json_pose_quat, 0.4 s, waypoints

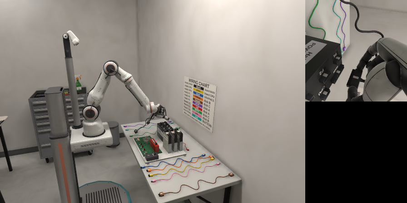R 683 29 184, 85 1 -53, -4 100 -5, 28, tips 23 32 158, 23 100 157, 9 64 89, -14 61 80, -31 59 72. Base. Camera 36 -1400 814, 33 90 -29, 94 -34 -1
{"arm": {"position": [0.683, 0.029, 0.184], "rotation": [0.483, -0.030, 0.875, -0.010], "gripper": 0.028, "thumb": [0.023, 0.032, 0.158], "index": [0.023, 0.100, 0.157], "middle": [0.009, 0.064, 0.089], "ring": [-0.014, 0.061, 0.080], "little": [-0.031, 0.059, 0.072]}, "base": [0.000, 0.000, 0.000]}

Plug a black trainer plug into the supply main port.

{"arm": {"position": [0.681, 0.029, 0.178], "rotation": [0.485, -0.003, 0.874, -0.003], "gripper": 0.013, "thumb": [0.025, 0.055, 0.147], "index": [0.027, 0.078, 0.148], "middle": [0.009, 0.063, 0.090], "ring": [-0.015, 0.061, 0.080], "little": [-0.030, 0.059, 0.072]}, "base": [0.000, 0.001, 0.000]}
